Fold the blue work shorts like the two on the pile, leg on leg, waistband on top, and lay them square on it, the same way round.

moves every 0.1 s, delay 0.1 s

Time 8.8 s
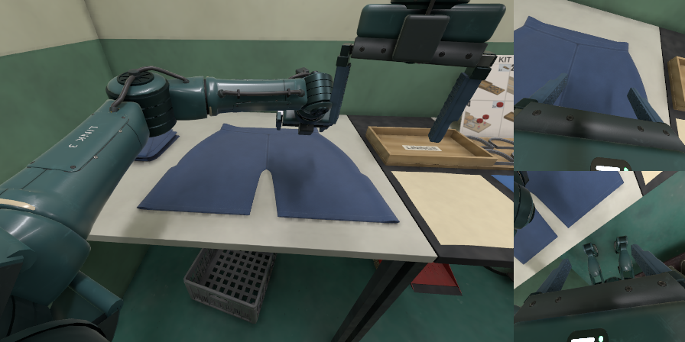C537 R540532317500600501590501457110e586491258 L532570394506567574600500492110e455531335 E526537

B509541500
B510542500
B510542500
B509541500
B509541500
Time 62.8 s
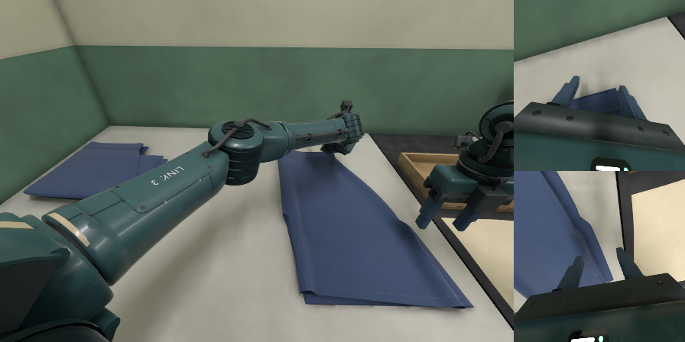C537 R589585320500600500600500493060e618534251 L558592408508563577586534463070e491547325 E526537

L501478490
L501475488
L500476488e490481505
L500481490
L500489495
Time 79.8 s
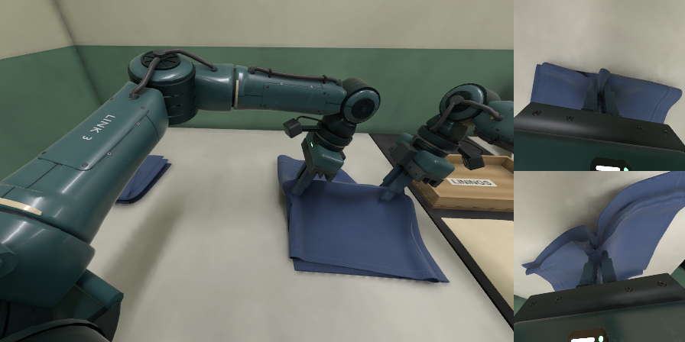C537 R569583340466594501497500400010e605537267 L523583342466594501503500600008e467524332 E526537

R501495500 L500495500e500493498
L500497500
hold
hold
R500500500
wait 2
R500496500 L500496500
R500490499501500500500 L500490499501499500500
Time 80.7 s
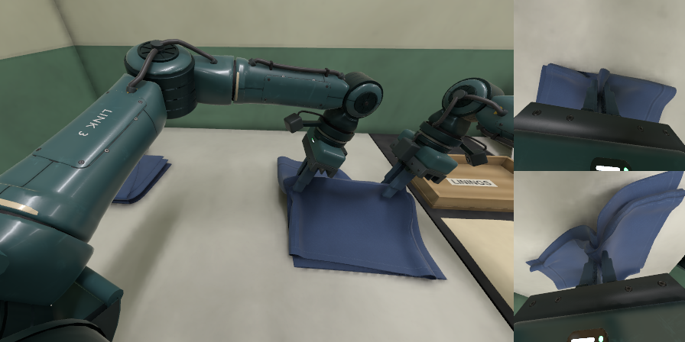C537 R570582340466594501497500400010e605536267 L523581342465594501503500600008e467521332 E526537

R500484499 L500484499e498488496
R500482499502500500500 L499482498502500500500e499482494
R500480499502500500500 L500480498e499481493
R501478499502500500500 L500478498502500500500e499484494
R501476498502500500500 L500475499502500500500e499483493
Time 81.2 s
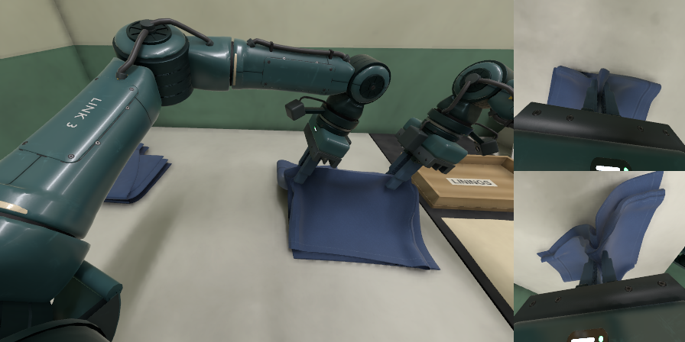C537 R569574340466594503498503400010e606532265 L523574341466594503503498600008e467515330 E526537

R500475498502500500500 L499474498503500500500e499478490
R500473498502500500500 L500474498e500478489
R500472498503500500500 L500473498503500500500e500478488
R500471498503500499500 L500471498e500477487
R500471498503500499500 L500470497503499500500e500479487
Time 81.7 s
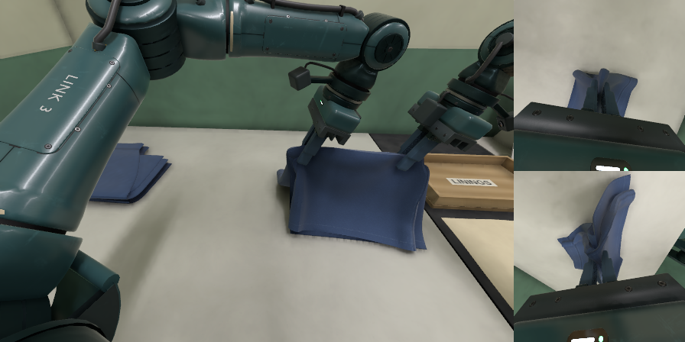C537 R570560339466594507497507400010e606526264 L523560340466594507503493600008e467504325 E526537

R500470499502500500500 L500470498503499500500e501479485
R500470498502500500500 L499471498503500500500e501478484
R500470498503500500500 L499470498503500500500e501481485
R500470498503500500500 L499470497503500500500e501486488
R501471498503500500500 L500471498503500500500e502487487
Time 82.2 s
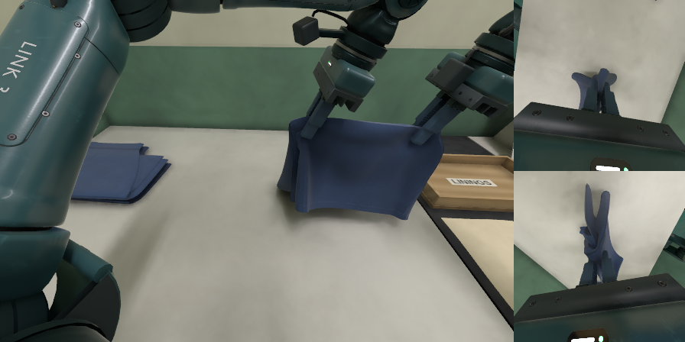C537 R569545338466593512497512401010e605519262 L523545339466593512502488599008e467493317 E526537

R500471498 L500471498503500500500e503483484
R500472498502500500500 L500472498503500500500e503485485
R500473499503500500500 L500472498503500500500e503488487
R500475498503500500500 L500475498502500500500e503492490
R500476498502500500500 L500476498502500500500e503491488
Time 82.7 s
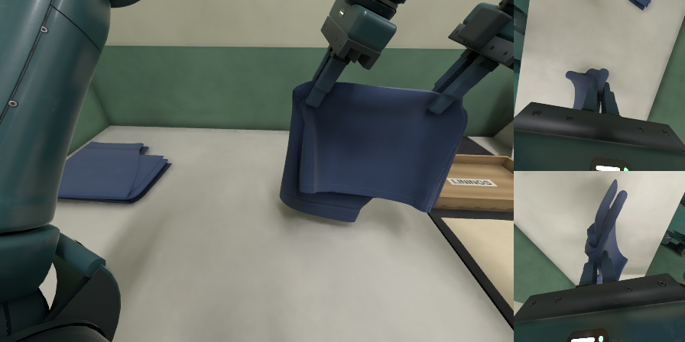C537 R570530337466593516497516401010e602512262 L523530338466593516503484599008e468486310 E526537

R500478499502500500500 L500478498502500500500e504489485
R500479499502500499500 L499479498503500500500e504489486
R500481499502500499500 L499481499e503493490
R500484499 L500484499502500500500
R501490499501500500500 L500489499
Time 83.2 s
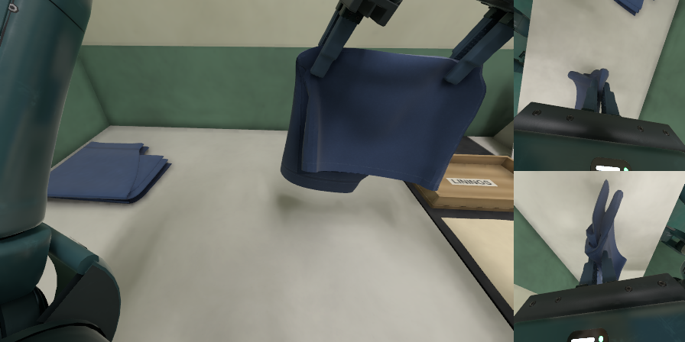C537 R569519336467592519498520402010e599506261 L523519338466592520503480598008e470482304 E526537

hold
hold
R500499500
hold
hold
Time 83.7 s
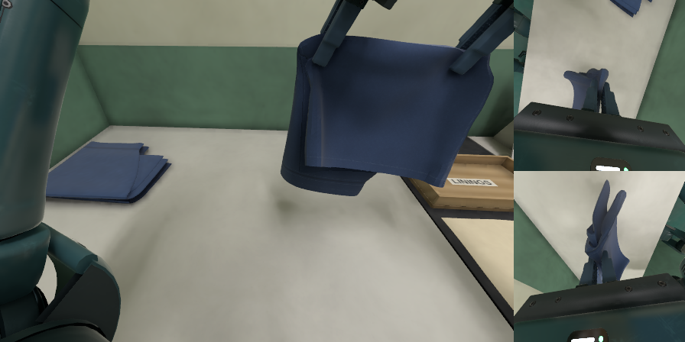C537 R569517336466592520498521402010e598505261 L523516337467592520503479598008e471481303 E526537

R500500500 B500501501
B500501504
B500502508
B500503511
B500504514
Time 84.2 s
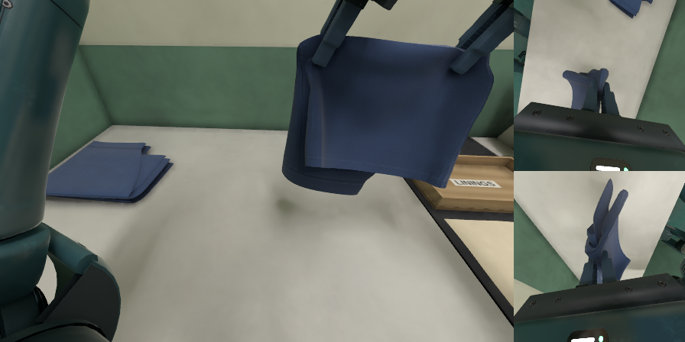C537 R569517336466592520498521402010e598505261 L523516337467592520503479598008e471481303 E526537

B500505515
B500505516
B500505516
B500504515
B500503512
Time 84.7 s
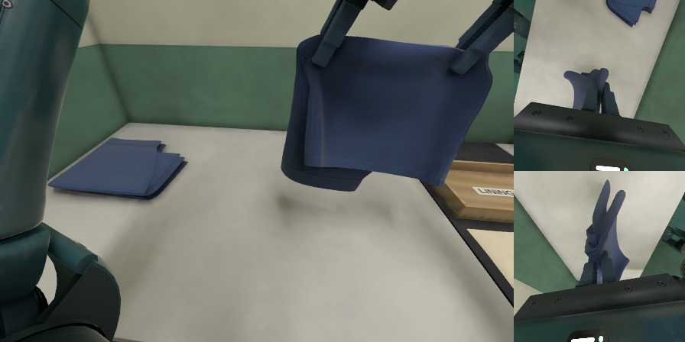C537 R569517336467592520498521402010e598505261 L523516337467592520503479598008e471481303 E526537

B500502508
B500502504
hold
B500500501
hold
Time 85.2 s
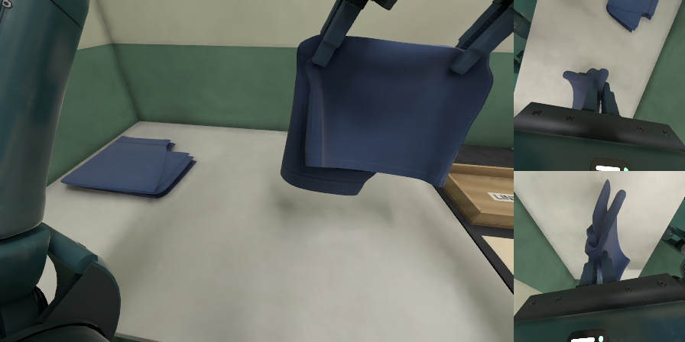C537 R569517336467592520498521402010e598505261 L523516337467592520503479598008e471481303 E526537

B500500502
B500501502
B500501503
B500501504
B500501505
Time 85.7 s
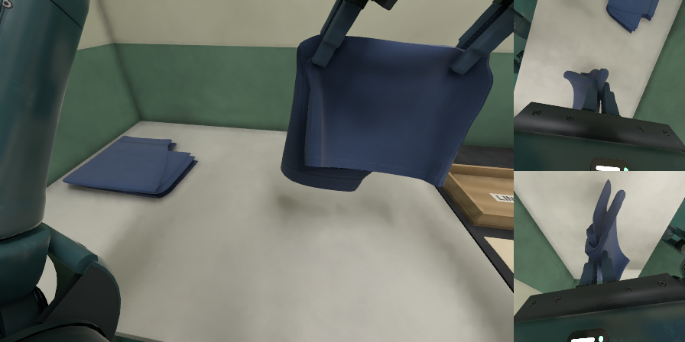C537 R569517336467592520498521402010e598505261 L523516337467592520503479598008e471481303 E526537

B500502505
B500502505
B500502506
B500502506
B500502507
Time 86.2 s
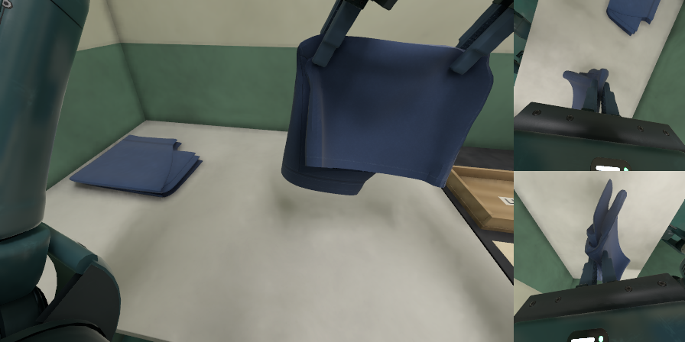C537 R569517336467592520498521402010e598505261 L523516337467592520503479598008e471481303 E526537

B500502507
B500502508
B500502508
B500502508
B500503508
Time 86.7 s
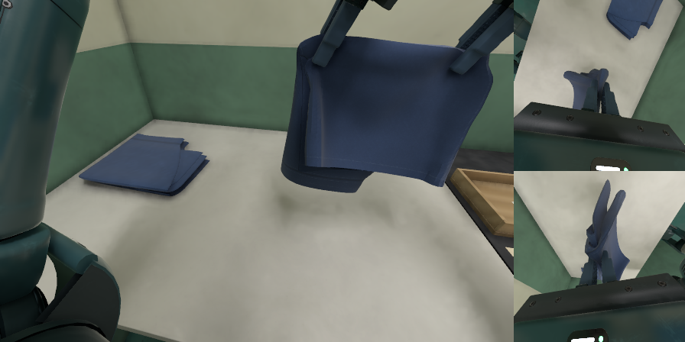C537 R569517336467592520498521402010e598505261 L523516337467592520503479598008e471481303 E526537

B500503509
B501503509
B501502509
B500503509
B500503510
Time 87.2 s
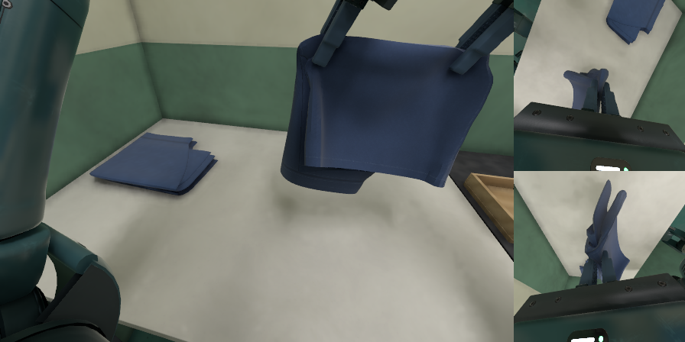C537 R569517336467592520498521402010e598505261 L523516337467592520503479598008e471481303 E526537

B500503510
B500502509
B500503509
B500503509
B500503509
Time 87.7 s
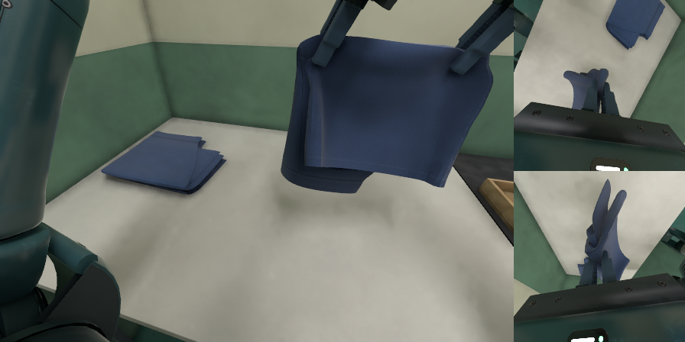C537 R569517336466592520498521402010e598505261 L523516337467592521503479598008e470481303 E526537

B500502509
B500502509
B500502508
B500503508
B500503508
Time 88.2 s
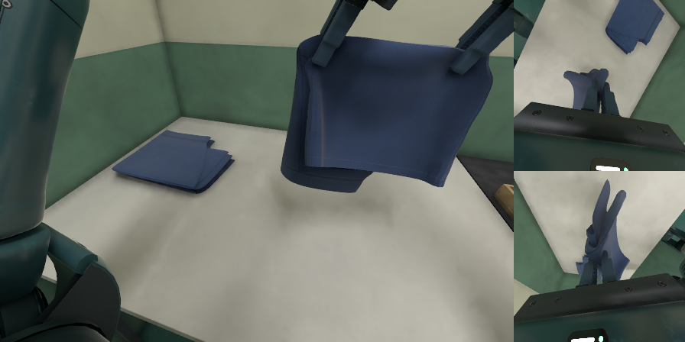C537 R569517336467592520498521402010e598505261 L523516337467592520503479598008e471481303 E526537

B500502508
B500502507
B500502506
B500502506
B500501505
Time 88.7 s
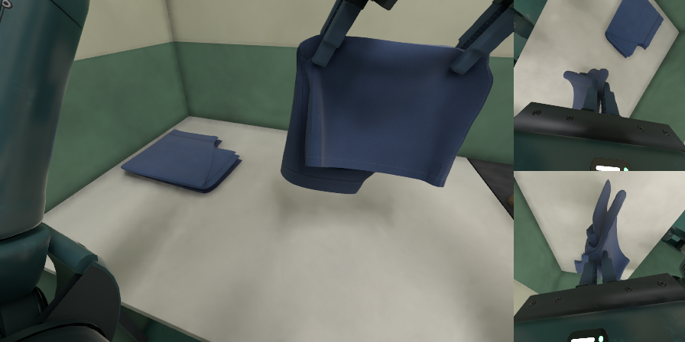C537 R569517336466592520498521402010e598505261 L523516337467592521503479598008e471481303 E526537

B500501505
B500501504
B500501504
B500501503
B500501503
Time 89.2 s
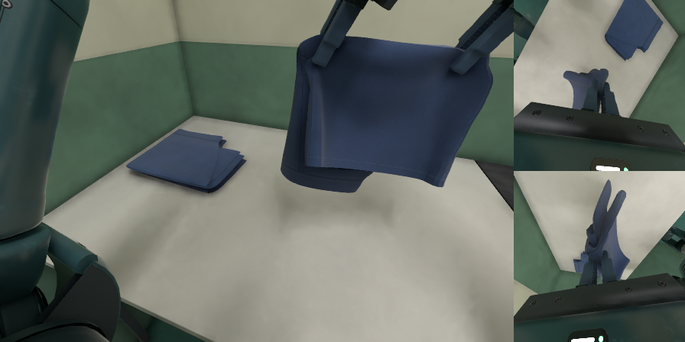C537 R569517336467592520498521402010e598505261 L523516337467592520503479598008e471481303 E526537

hold
B500501502
hold
B500501504
B500504514
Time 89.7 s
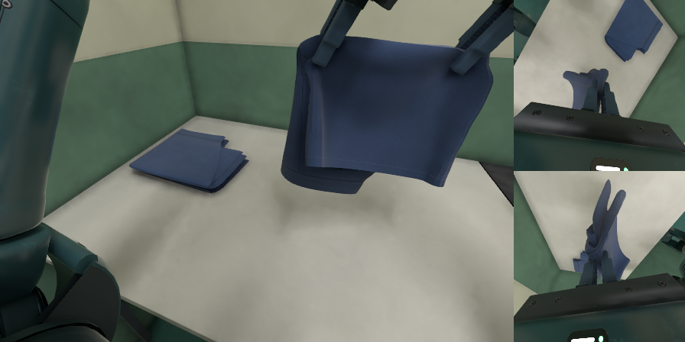C537 R569517336467592520498521402010e598505261 L523516337467592521503479598008e471481303 E526537

B500508529
B500513545
B500517558
B500520567
B499522572
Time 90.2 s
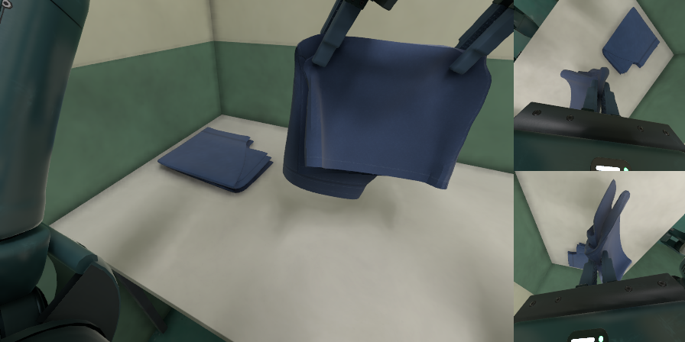C537 R569517336466592520498521402010e598505261 L523516337466592521503479598008e470481303 E526537

B499522574
B499521573
B499519567
B500517557
B500514546
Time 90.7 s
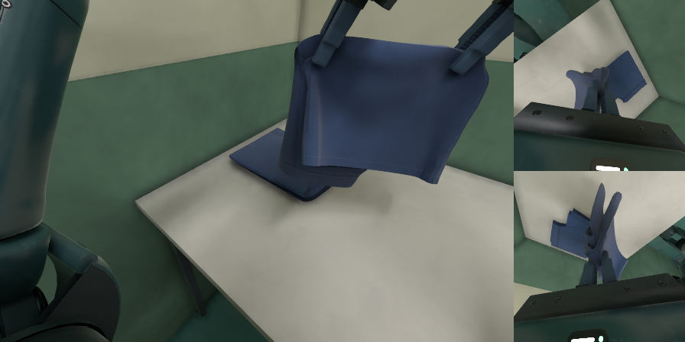C537 R569517336467592520498520402010e598505261 L523516337467592520503479598008e471481303 E526537

B500509531
B500504515
hold
hold
hold
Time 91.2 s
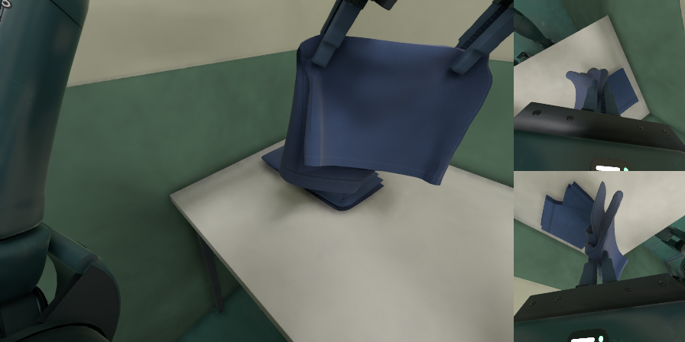C537 R569517336467592520498521402010e598505261 L523516337467592521503479598008e471481303 E526537

hold
hold
hold
hold
hold
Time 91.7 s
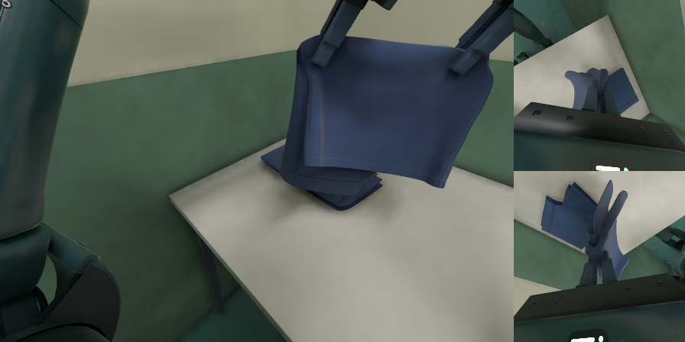C537 R569517336467592520498521402010e598505261 L523516337467592521503479598008e471481303 E526537

hold
hold
hold
hold
hold
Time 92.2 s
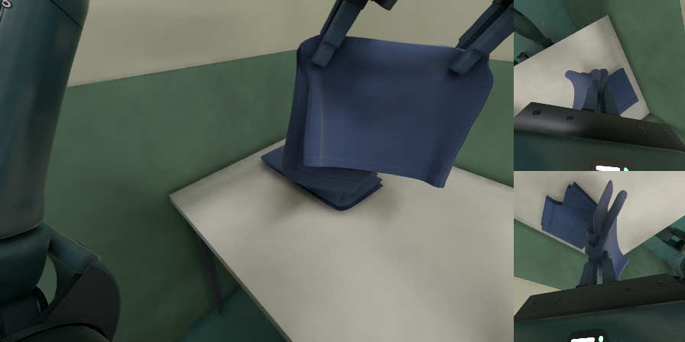C537 R569517336467592520498521402010e598505261 L523516337467592521503479598008e471481303 E526537

hold
hold
hold
hold
hold
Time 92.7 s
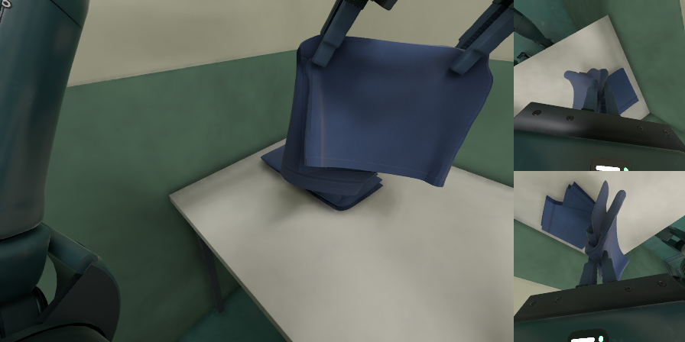C537 R569517336467592520498521402010e598505261 L523516337467592521503479598008e471481303 E526537

hold
hold
hold
hold
hold
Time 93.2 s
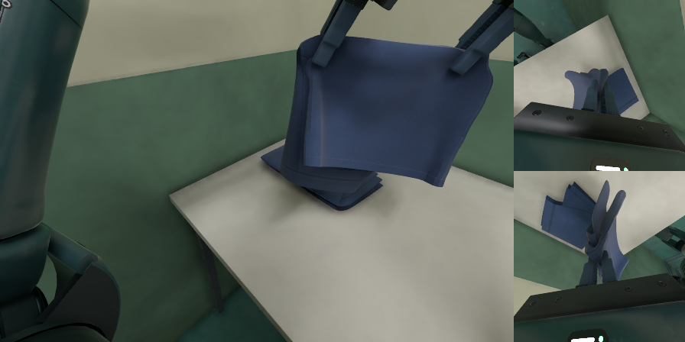C537 R569517336467592520498521402010e598505261 L523516337467592521503479598008e471481303 E526537

hold
hold
hold
hold
hold
